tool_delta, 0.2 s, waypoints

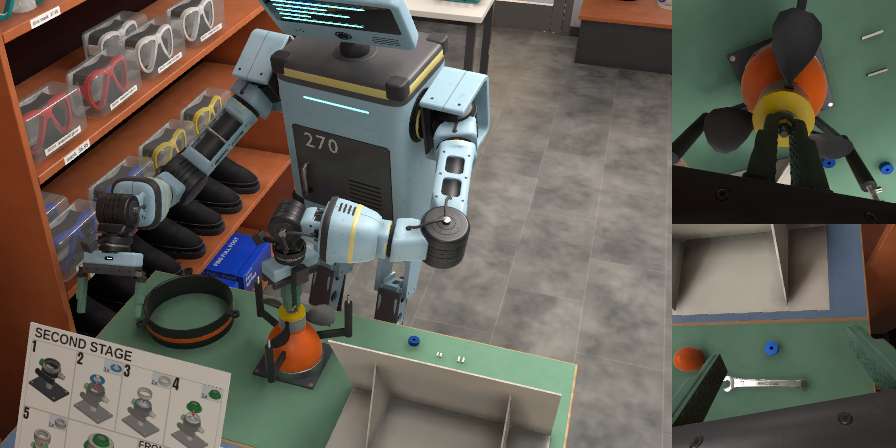R -480 1064 1278, -8 81 -59, -99 0 14, 110. L -104 1089 1328, -1 100 0, 79 0 61, 12. Base. Camera 1259, 0 56 83, 100 1 0

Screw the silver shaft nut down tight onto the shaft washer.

R500500500 L500500504500500500488 B500500500
